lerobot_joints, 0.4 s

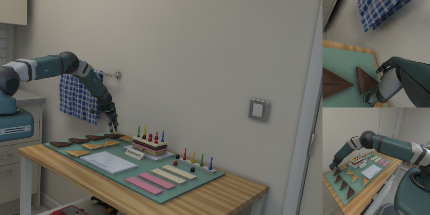R joints -17 73 55 12 -23, 786 217 53, 14 -20 -97, 82 57 0, 46, tips 15 6 124, 15 89 126, 6 44 74. Torso joints 721. Base. Camera -445 -1171 572, 75 64 -19, 66 -74 10
{"j1.pos": -16.6, "j2.pos": 73.1, "j3.pos": 55.1, "j4.pos": 12.3, "j5.pos": -22.6, "grip.pos": 48, "thumb_x.pos": 15.3, "thumb_y.pos": 5.5, "thumb_z.pos": 124.2, "index_x.pos": 15.2, "index_y.pos": 88.8, "index_z.pos": 125.6, "middle_x.pos": 5.8, "middle_y.pos": 43.7, "middle_z.pos": 73.9, "t1.pos": 721.0, "forward.pos": 0.0, "left.pos": 0.0, "turn_left.pos": 0.0}

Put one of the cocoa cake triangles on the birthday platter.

{"j1.pos": -16.5, "j2.pos": 76.2, "j3.pos": 53.0, "j4.pos": 11.4, "j5.pos": -22.7, "grip.pos": 48, "thumb_x.pos": 15.2, "thumb_y.pos": 5.4, "thumb_z.pos": 125.0, "index_x.pos": 15.3, "index_y.pos": 89.0, "index_z.pos": 125.8, "middle_x.pos": 5.8, "middle_y.pos": 43.7, "middle_z.pos": 74.0, "t1.pos": 721.0, "forward.pos": 0.0, "left.pos": 0.0, "turn_left.pos": 0.0}
